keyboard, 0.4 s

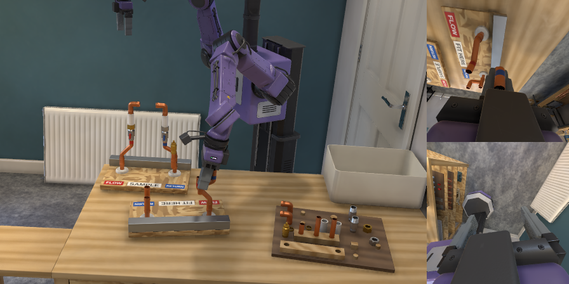R -356 456 2159, 0 100 0, -46 0 89, 94. L 2 701 1283, -22 98 0, 4 1 -100, 13. Base. Camera 878, 2 41 91, 100 -4 0

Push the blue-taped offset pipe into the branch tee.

L> a99 f14 w28 q3 l1 x13
